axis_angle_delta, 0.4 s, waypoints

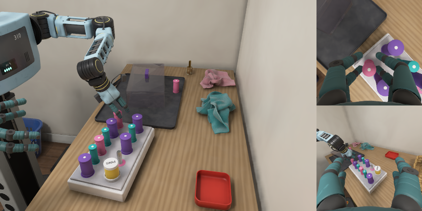R 426 -321 323, 60 76 -26, 74 -65 -17, 112, tips 19 -66 131, 19 66 131, -19 66 131, -19 -66 131. L 490 64 130, 28 32 -91, 74 -67 0, 27, tips 19 22 131, 19 -22 131, -19 -22 131, -19 22 131. Base. Camera 864 -713 682, -23 82 -53, 96 27 -1

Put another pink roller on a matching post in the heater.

right position: 0.0 0.0 0.0; rotation: 0.00 -0.05 1.00 0.5
left position: 0.1 0.0 -0.2; rotation: -0.78 -0.61 0.15 0.1; gripper: 4.3; thumb: 0.0 0.8 0.0; index: 0.0 -0.8 0.0; middle: 0.0 -0.1 -0.2; ring: 0.0 0.2 -0.2
base: 0.0 0.0 0.0
